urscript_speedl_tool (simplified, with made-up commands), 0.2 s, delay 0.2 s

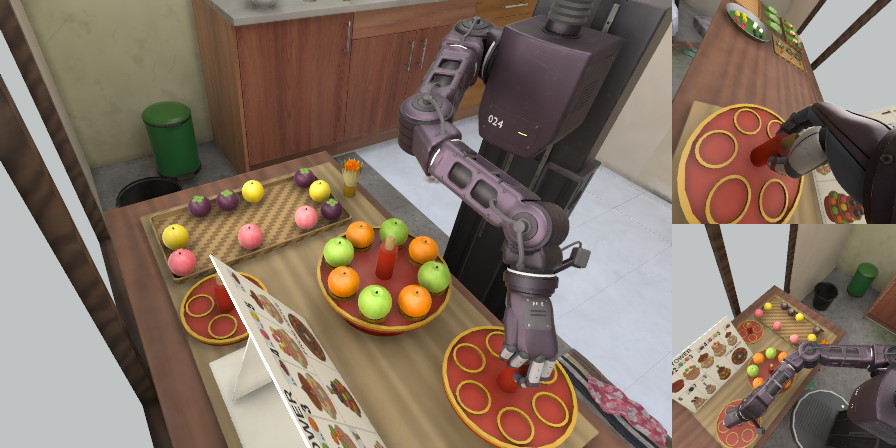R 292 527 301, 0 100 0, -2 0 -100, 25, tips 12 20 104, 20 58 105, 6 58 105, -8 33 50, -17 33 45. Base. Camera 659, 4 67 74, 100 -6 0

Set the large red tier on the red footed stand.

speedl(in_tool([-0.118, -0.123, -0.147, -0.02, 0.00, 0.28]), a=5)
rq_move(223)
set_thumb([0.000, 0.000, 0.000])
set_index([0.000, 0.000, 0.000])
set_middle([0.000, 0.000, 0.000])
set_ring([0.000, 0.000, 0.000])
set_little([0.000, 0.000, 0.000])
set_base([0.000, 0.000, 0.00])
